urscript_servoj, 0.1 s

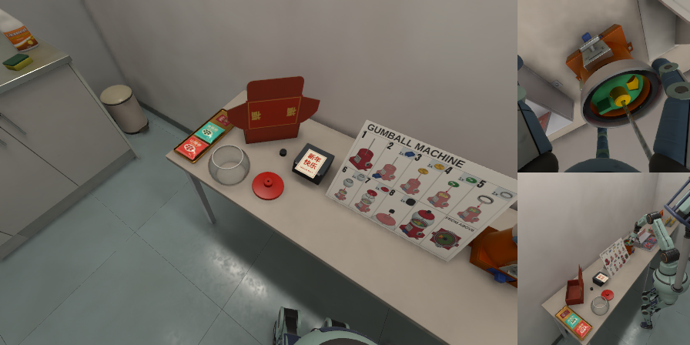R joints 59 41 86 28 46 -85, 341 -487 144, 26 2 -97, 96 13 26, 142, tips 0 -108 127, 72 38 145, -70 37 145. Torso joints 278. Base. Camera 42 225 736, 55 12 -83, 22 -98 0
servoj([1.0329, 0.7092, 1.5004, 0.4918, 0.8021, -1.4883])
rq_move(0)
set_thumb([0.000, -0.108, 0.127])
set_index([0.072, 0.038, 0.145])
set_middle([-0.070, 0.037, 0.145])
set_torso([0.278])
set_base([0.000, 0.000, 0.0000])

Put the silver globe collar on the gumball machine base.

servoj([1.0327, 0.7164, 1.5041, 0.5001, 0.7917, -1.4978])
set_thumb([0.000, -0.109, 0.127])
set_index([0.053, 0.034, 0.150])
set_middle([-0.050, 0.033, 0.150])
set_base([0.000, 0.000, -0.0002])
